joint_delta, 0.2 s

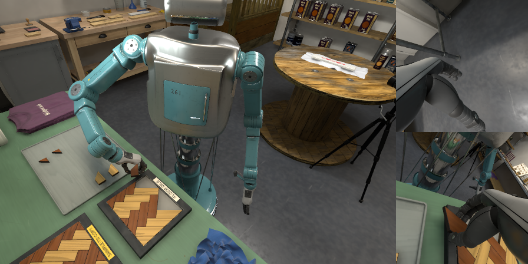R joints 40 47 -66 97 91 -69 -82, 323 -179 867, 0 -1 -100, -47 88 -1, 32, tips 15 23 125, 24 69 125, 6 70 125. L joints -15 14 0 55 1 -20 -1, 152 391 576, -34 24 -91, -94 -1 34, 96, tips 15 12 123, 21 -106 124, 4 -106 125. Torso joints 414. Base. Camera 886 190 1680, -74 -12 -66, -22 97 7

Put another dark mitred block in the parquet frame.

R491462509469468558583485t501506499i500497499m500498499 B500500500
